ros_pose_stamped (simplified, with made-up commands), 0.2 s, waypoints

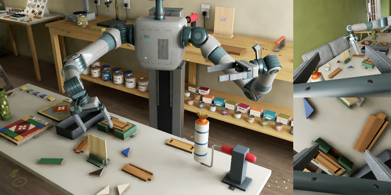R 708 -134 90, -30 19 -93, 13 -96 -24, 128. L 578 389 359, 46 -89 -7, -89 -45 -8, 128. Base. Camera 1894 503 880, -86 -28 -44, -29 96 -3
right_pose: {position: {x: 0.7079, y: -0.1335, z: 0.0898}, orientation: {x: -0.980, y: -0.082, z: 0.144, w: 0.110}}
right_gripper: {position: 0.1280}
left_pose: {position: {x: 0.5777, y: 0.3895, z: 0.3593}, orientation: {x: 0.608, y: -0.406, z: 0.597, w: 0.329}}
left_gripper: {position: 0.1280}
base: {forward: 0.0000, left: 0.0000, turn_left: 0.000}

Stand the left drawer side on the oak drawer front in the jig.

right_pose: {position: {x: 0.7213, y: -0.1651, z: 0.0910}, orientation: {x: -0.988, y: -0.026, z: 0.143, w: 0.045}}
left_pose: {position: {x: 0.5780, y: 0.3897, z: 0.3594}, orientation: {x: 0.608, y: -0.406, z: 0.597, w: 0.329}}
